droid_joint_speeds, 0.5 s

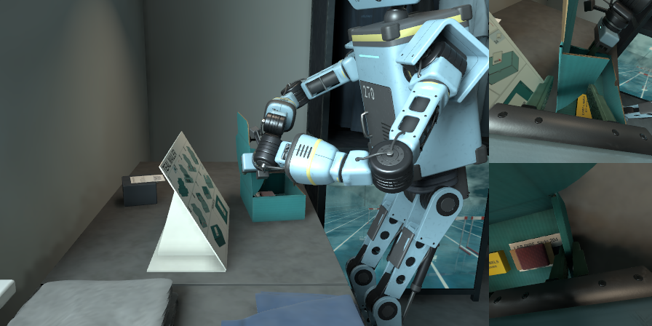R joints 71 38 -88 106 48 -75 69, 434 -155 57, 21 2 -98, 7 -100 -1, 9. L joints 50 36 -47 91 101 -56 -64, 484 78 161, 7 -87 -48, -100 -8 0, 57. Torso joints 489. Base. Camera 640 1404 540, -9 -96 -26, -100 9 1

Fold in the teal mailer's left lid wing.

[0.00, 0.00, 0.00, -0.01, 0.01, 0.00, -0.01, 1.00, 0.03, -0.04, -0.01, -0.04, -0.02, 0.00, 0.02, 1.00, 0.000, 0.000, 0.000, 0.000]
